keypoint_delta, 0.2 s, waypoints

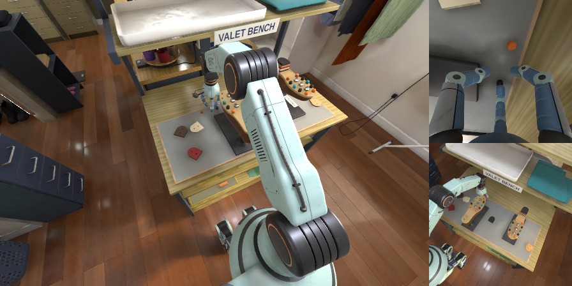R -16 612 635, 1 100 -1, -7 1 100, 40, tips 0 -28 146, 24 14 147, -24 14 147. Base. Camera 661, 0 84 54, 100 0 0

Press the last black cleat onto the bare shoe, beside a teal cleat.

R523505517486501507514499497t500500501i500500500m500500500 B500500500
